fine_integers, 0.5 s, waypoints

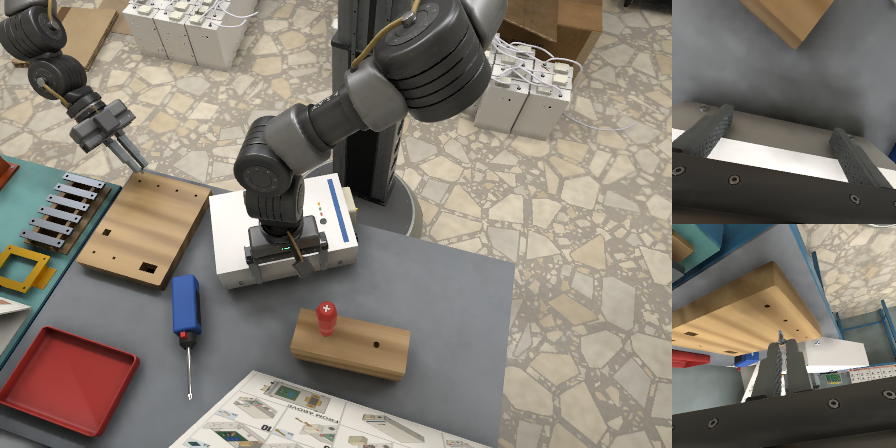R 484 -304 80, 21 70 -68, -97 21 -9, 8. L 567 81 59, 8 6 -99, 58 -81 0, 109. Base. Camera 847 284 794, -47 -19 -86, -38 92 0
48410,-30395,7972,-15386,18339,5720,758,56743,8055,5941,-29580,-9535,-1528,10867,0,0,0

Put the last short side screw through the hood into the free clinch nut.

42981,-21081,7949,-20624,12290,1744,0,56751,8097,5928,-29585,-9538,-1522,10870,3,0,2
